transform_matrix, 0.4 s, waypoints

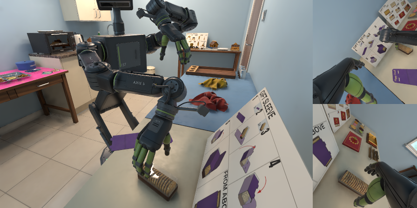R 647 -328 865, -1 0 -100, 10 -99 0, 88, tips 15 -5 124, 21 98 126, 4 98 125, -12 99 122, -28 98 106. L 466 -49 1104, 0 0 -100, -100 0 0, 96, tips 15 12 123, 21 -106 124, 4 -106 125, -13 -107 122, -28 -104 102. Base. Camera 893 -571 1232, -63 63 -45, 71 70 -2
right matrix: 0.995 0.102 -0.006 0.647 0.102 -0.995 0.000 -0.328 -0.006 -0.001 -1.000 0.865; gripper: 0.088; thumb: 0.015 -0.005 0.124; index: 0.021 0.098 0.126; middle: 0.004 0.098 0.125; ring: -0.012 0.099 0.122; little: -0.028 0.098 0.106
left matrix: 0.000 -1.000 -0.002 0.466 -1.000 0.000 0.002 -0.049 -0.002 0.002 -1.000 1.104; gripper: 0.096; thumb: 0.015 0.012 0.123; index: 0.021 -0.106 0.124; middle: 0.004 -0.106 0.125; ring: -0.013 -0.107 0.122; little: -0.028 -0.104 0.102
base: 0.000 0.000 0.000

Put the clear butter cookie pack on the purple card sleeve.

right matrix: 0.996 0.093 -0.007 0.651 0.093 -0.996 0.001 -0.335 -0.007 -0.002 -1.000 0.836; gripper: 0.074; thumb: 0.015 0.003 0.125; index: 0.021 0.090 0.126; middle: 0.004 0.090 0.125; ring: -0.012 0.090 0.122; little: -0.028 0.093 0.108
left matrix: 0.000 -1.000 0.000 0.466 -1.000 0.000 0.001 -0.049 -0.001 0.000 -1.000 1.104
